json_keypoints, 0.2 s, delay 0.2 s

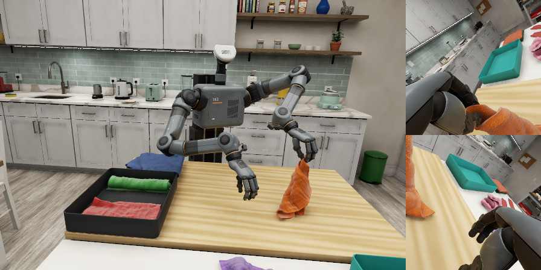R 630 -170 888, 7 1 -100, 99 11 7, 49, tips 17 14 123, 27 80 124, 6 80 125, -16 80 121. L 653 99 1007, 28 6 -96, -94 -20 -28, 2, tips 18 -42 122, 25 -60 125, 6 -59 125, -13 -54 121. Base. Camera 1382 -715 1388, -87 40 -28, 41 91 3
{"right": {"points": [621.7, -171.0, 1007.9, 596.1, -173.6, 885.7, 664.7, -165.6, 890.8], "thumb": [16.8, 13.9, 123.5], "index": [26.5, 79.5, 124.3], "middle": [5.6, 80.0, 124.5], "ring": [-15.5, 80.0, 120.8]}, "left": {"points": [620.3, 91.7, 1122.4, 643.1, 96.7, 1004.2, 663.6, 101.0, 1010.3], "thumb": [17.7, -41.5, 121.7], "index": [24.7, -60.2, 124.7], "middle": [5.6, -59.4, 124.5], "ring": [-13.2, -53.9, 120.7]}, "base": [0.0, 0.0, 0.000]}

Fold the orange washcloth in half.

{"right": {"points": [621.6, -171.0, 1007.9, 595.9, -173.6, 885.6, 664.9, -165.6, 890.8], "thumb": [16.9, 13.8, 123.5], "index": [26.1, 79.8, 124.3], "middle": [5.6, 79.9, 124.5], "ring": [-15.1, 80.2, 120.8]}, "left": {"points": [609.9, 90.4, 1140.1, 636.8, 94.3, 1022.8, 655.7, 97.0, 1028.9], "thumb": [18.7, -53.4, 117.5], "index": [23.7, -50.3, 121.4], "middle": [5.6, -54.0, 122.5], "ring": [-13.3, -53.8, 120.7]}}
